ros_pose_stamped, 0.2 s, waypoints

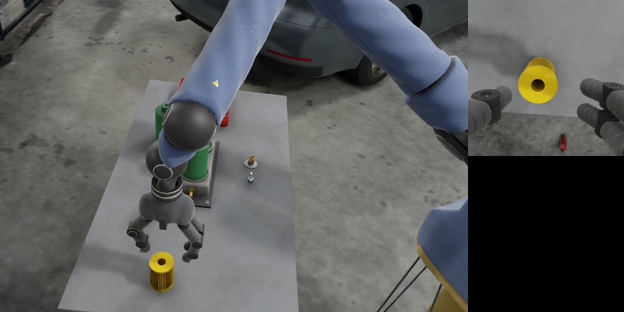R 752 -335 133, 0 -1 -100, -90 43 0, 72, tips 0 -48 177, 15 46 178, -15 47 178. Base. Camera 926 241 928, -36 -67 -65, -91 39 10
pose: {position: {x: 0.7523, y: -0.3345, z: 0.1333}, orientation: {x: 0.532, y: -0.847, z: 0.002, w: 0.003}}
gripper: {position: 0.0718}
thumb: {thumb_x: 0.0000, thumb_y: -0.0480, thumb_z: 0.1769}
index: {index_x: 0.0152, index_y: 0.0461, index_z: 0.1780}
middle: {middle_x: -0.0152, middle_y: 0.0466, middle_z: 0.1782}
base: {forward: 0.0000, left: 0.0000, turn_left: 0.000}

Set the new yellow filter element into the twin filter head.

pose: {position: {x: 0.7554, y: -0.3317, z: 0.1082}, orientation: {x: 0.534, y: -0.846, z: 0.005, w: -0.001}}
gripper: {position: 0.0726}
thumb: {thumb_x: 0.0000, thumb_y: -0.0477, thumb_z: 0.1769}
index: {index_x: 0.0152, index_y: 0.0460, index_z: 0.1781}
middle: {middle_x: -0.0152, middle_y: 0.0469, middle_z: 0.1782}
base: {forward: 0.0001, left: 0.0001, turn_left: 0.001}
